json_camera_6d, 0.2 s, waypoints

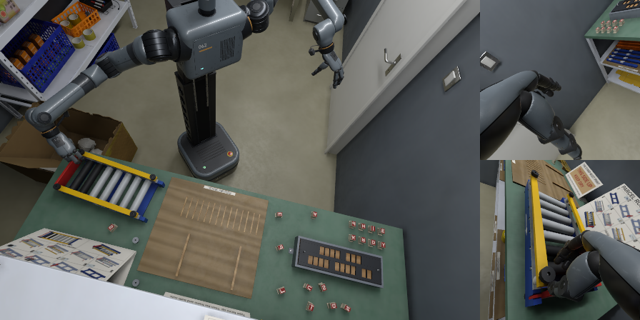R -747 -22 1125, -9 42 90, 61 74 -29, 32, tips 17 22 124, 26 71 124, 6 71 124, -13 41 66. L 410 -390 1175, -9 43 90, -85 -51 16, 96, tips 17 13 122, 29 -106 123, 6 -107 125, -18 -107 121. Base. Camera 1178, 9 -43 -90
{"right": {"position": [-0.747, -0.022, 1.125], "rotation": [0.787, -0.527, 0.321, 0.611, 0.738, -0.287], "gripper": 0.032, "thumb": [0.017, 0.022, 0.124], "index": [0.026, 0.071, 0.124], "middle": [0.006, 0.071, 0.124], "ring": [-0.013, 0.041, 0.066]}, "left": {"position": [0.410, -0.390, 1.175], "rotation": [-0.525, 0.746, -0.409, -0.846, -0.510, 0.157], "gripper": 0.096, "thumb": [0.017, 0.013, 0.122], "index": [0.029, -0.106, 0.123], "middle": [0.006, -0.107, 0.125], "ring": [-0.018, -0.107, 0.121]}, "base": [0.000, 0.000, 0.000]}

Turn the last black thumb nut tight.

{"right": {"position": [-0.729, -0.032, 1.130], "rotation": [0.788, -0.525, 0.322, 0.609, 0.740, -0.286], "gripper": 0.032, "thumb": [0.017, 0.023, 0.124], "index": [0.026, 0.071, 0.124], "middle": [0.006, 0.071, 0.124], "ring": [-0.013, 0.041, 0.066]}, "left": {"position": [0.411, -0.391, 1.177], "rotation": [-0.525, 0.746, -0.409, -0.846, -0.510, 0.157], "gripper": 0.096, "thumb": [0.017, 0.013, 0.122], "index": [0.029, -0.106, 0.123], "middle": [0.006, -0.107, 0.125], "ring": [-0.018, -0.107, 0.121]}, "base": [0.000, 0.000, -0.001]}
